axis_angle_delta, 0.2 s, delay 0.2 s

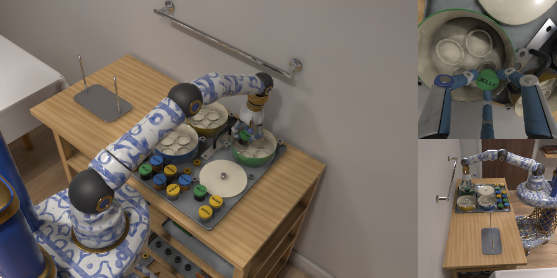R 683 -68 66, 0 11 -99, 0 99 11, 37, tips 0 -26 146, 23 13 146, -23 14 146. Base. Camera -269 -582 1121, 57 41 -71, 62 -78 5

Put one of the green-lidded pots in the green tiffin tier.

position: 0.1 0.1 -1.5; gripper: 2.3; thumb: 0.0 1.0 -0.4; index: -1.4 -0.6 -0.6; middle: 1.4 -0.8 -0.6
base: 0.0 0.0 0.0
